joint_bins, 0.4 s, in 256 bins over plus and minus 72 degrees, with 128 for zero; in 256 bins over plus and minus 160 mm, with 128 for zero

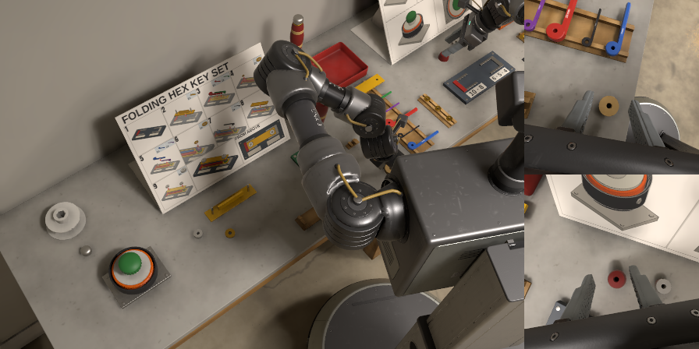R joints 82 19 -105 25 -53 35 -132, 744 -283 57, 25 44 -87, 87 -50 -1, 49. L joints 91 12 -122 128 -38 -39 -53, 382 5 51, 23 -45 -87, -88 -47 1, 50. Torso joints 714. Camera -362 518 1359, 50 -10 -86, -19 -98 0

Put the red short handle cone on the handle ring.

128 128 128 128 128 128 128 114 122 124 123 124 130 119 136 117 129
